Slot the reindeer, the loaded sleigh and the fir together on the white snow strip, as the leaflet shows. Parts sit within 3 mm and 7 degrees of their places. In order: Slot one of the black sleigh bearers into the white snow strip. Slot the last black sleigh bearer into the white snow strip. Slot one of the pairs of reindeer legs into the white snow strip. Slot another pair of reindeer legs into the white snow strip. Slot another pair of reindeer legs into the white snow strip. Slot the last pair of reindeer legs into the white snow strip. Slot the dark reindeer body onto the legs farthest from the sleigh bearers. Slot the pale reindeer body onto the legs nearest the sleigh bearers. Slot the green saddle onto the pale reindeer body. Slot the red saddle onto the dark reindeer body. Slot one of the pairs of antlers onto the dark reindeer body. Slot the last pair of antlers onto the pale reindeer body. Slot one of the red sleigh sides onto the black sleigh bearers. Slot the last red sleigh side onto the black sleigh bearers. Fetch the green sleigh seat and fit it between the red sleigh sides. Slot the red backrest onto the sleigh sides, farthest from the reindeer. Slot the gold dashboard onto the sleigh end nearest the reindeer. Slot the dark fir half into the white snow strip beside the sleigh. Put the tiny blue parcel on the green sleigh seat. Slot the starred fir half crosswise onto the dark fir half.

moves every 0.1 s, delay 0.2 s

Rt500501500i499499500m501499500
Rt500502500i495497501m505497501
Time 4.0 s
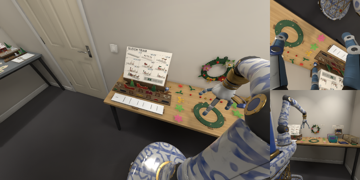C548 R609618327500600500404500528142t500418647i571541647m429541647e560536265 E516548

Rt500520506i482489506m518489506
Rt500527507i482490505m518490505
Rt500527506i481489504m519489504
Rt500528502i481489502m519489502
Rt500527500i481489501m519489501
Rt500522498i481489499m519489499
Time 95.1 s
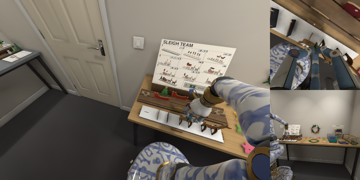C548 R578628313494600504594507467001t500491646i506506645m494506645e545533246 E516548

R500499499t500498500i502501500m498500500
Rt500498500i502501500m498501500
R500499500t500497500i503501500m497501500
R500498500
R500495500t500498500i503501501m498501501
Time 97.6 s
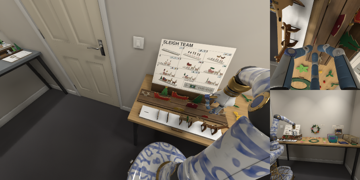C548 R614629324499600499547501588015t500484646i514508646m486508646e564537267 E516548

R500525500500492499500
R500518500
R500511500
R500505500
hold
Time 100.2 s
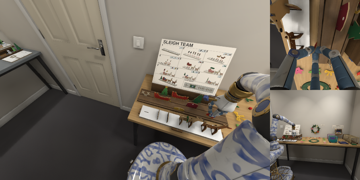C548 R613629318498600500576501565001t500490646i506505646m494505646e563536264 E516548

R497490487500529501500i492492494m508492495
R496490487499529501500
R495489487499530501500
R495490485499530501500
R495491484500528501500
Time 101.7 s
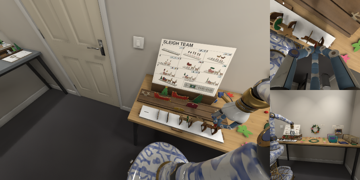C548 R608622303496600502594504467001t500490647i506504646m493504646e552533251 E516548

R500505500i493492494
R500505500500500501500
R500506500
R501507500
R500507500
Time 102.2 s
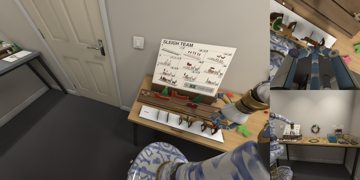C548 R608624303494600503594507467001t500490647i506504646m494504646e553533252 E516548

R500506500
R500506500
R500505500
R500505499t501510495i494493495m507492494
hold
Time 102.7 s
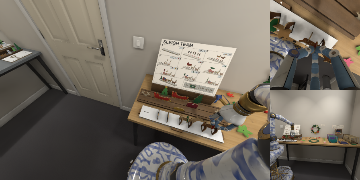C548 R608627303494600503594507467000t500490647i506504646m494504646e554534253 E516548

hold
R499504500
R499503500
R500499500
R500494500t501509495i494493496m506491495
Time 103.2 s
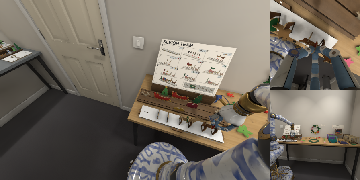C548 R608627303494600503594507467000t500490646i506504645m494504645e554534253 E516548

R500489500
R500485500
R500490500499500498500
R500496501498500496500
hold
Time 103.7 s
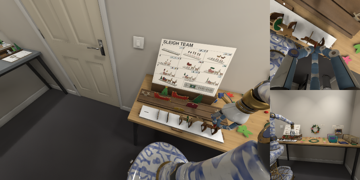C548 R608623303494600503594506467001t500490646i506504646m493504645e553533252 E516548

R500500500499500498500
hold
hold
hold
R500501500501500502500
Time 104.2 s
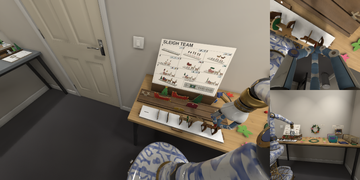C548 R608623303498600501594502467001t500490646i506504646m493504645e552533251 E516548

R501503500501500504500t501511495m506492496
R501505500
R500506500500500502500
R499507500
R500507500
R500506500
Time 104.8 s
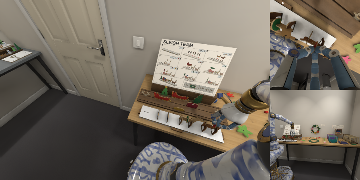C548 R608624303494600501594506467001t500490647i506504646m493504646e553534252 E516548

R500506500
R500505500
R500504500
hold
R500504500
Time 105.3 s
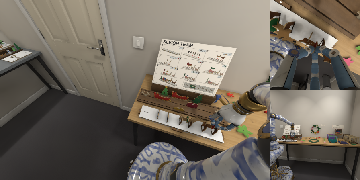C548 R608627303494600501594506467001t500490647i506504646m493504646e554534253 E516548

hold
hold
R500500500
R500495500
R500490500
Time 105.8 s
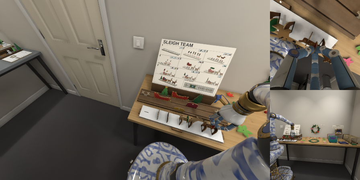C548 R608627303494600502594506467001t500490646i506504646m493504646e554534253 E516548

R500486500t500510495i490494494m510494494
R500490500499500498500
R500496500497500497500
hold
R500500501
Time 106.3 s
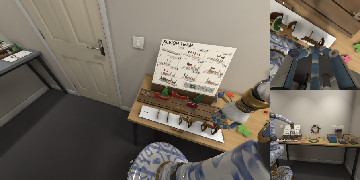C548 R608623303495600501594505467001t500490647i506504646m494504646e553533252 E516548

hold
hold
hold
R500501499500500501500
R500503499500500502500
R500505500500501502500
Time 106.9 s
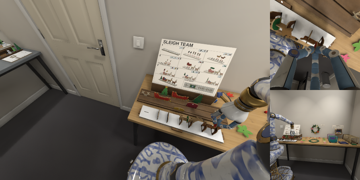C548 R608623303497600499594503467001t500490647i506504646m494504646e553533252 E516548

R500506500
R500506500
R500506500
R500507500
R500506500
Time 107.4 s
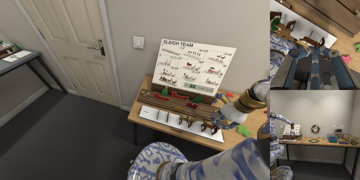C548 R608625302494600499594505466001t500490647i506504646m494504646e554534253 E516548

R500505500
R500503500
hold
hold
R500501500t500507497i493494496m507494496
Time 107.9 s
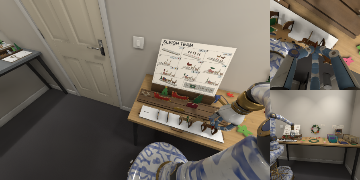C548 R608628302494600499594505466001t500490647i506504646m494504646e555534254 E516548

Rt500502499i498498499m502498499
Rt500499500i501500500m499500500
Rt500499500i501501500m499501500
Rt500498500i502501500m498501500
R500499500t500498500
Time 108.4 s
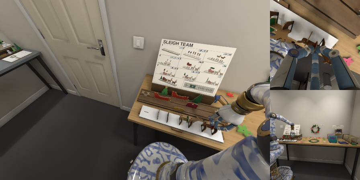C548 R608628302494600499594505466003t500489647i507505647m493505646e555534254 E516548

Rt500495500i506503500m495502500
R500498500m495502500
R500495500t500498500i505502500
R500490500500499500500
R500481501500498500500
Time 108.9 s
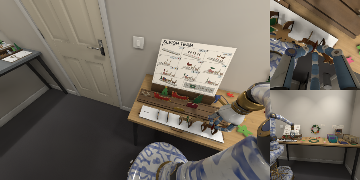C548 R608628302494600499594505466014t500484647i512508646m488507646e555534254 E516548

R501474502500496500500m499500500
R508473507501488500500
R515477513501479500500
R520483517500474500500
R521489518500473499500
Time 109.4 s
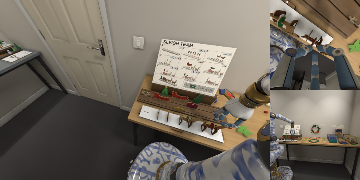C548 R610617305495600499598505478016t500484647i514508646m486508646e554534253 E516548

R522494519501472499500
R521497518502471499500
R520499517501471499500
R520501517501472499500
R520503518501471499500
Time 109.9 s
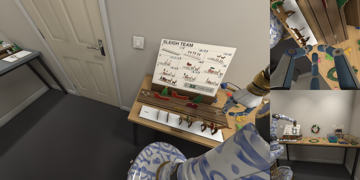C548 R621612314496600498596504529016t500484647i514508646m486508646e562536261 E516548

R520504517502471499500
R520506517502472499500
R520509517501472499500
R520514517501472499500
R518520516501472499500
